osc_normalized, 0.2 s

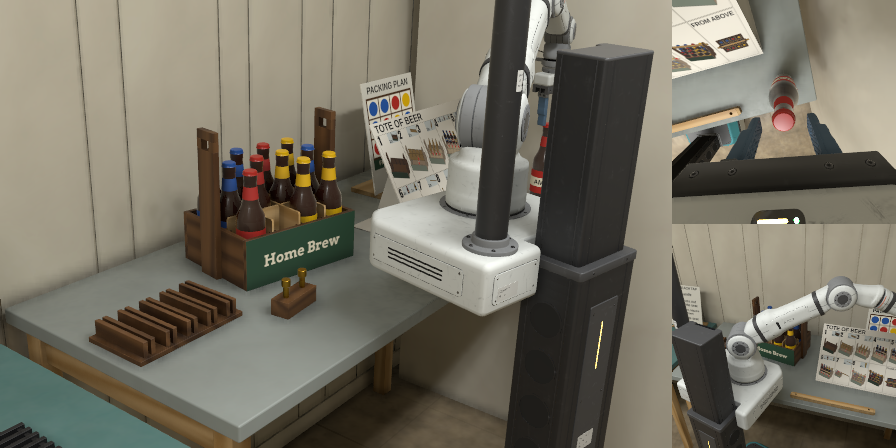R 378 -632 242, 0 0 -100, 3 -100 0, 56. Base. Camera -853 1153 733, 71 -61 -35, -65 -76 2

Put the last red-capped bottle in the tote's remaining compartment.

[-0.007, -0.001, -0.147, 0.000, 0.000, 0.000, -0.02, 0.000, 0.000, 0.000]
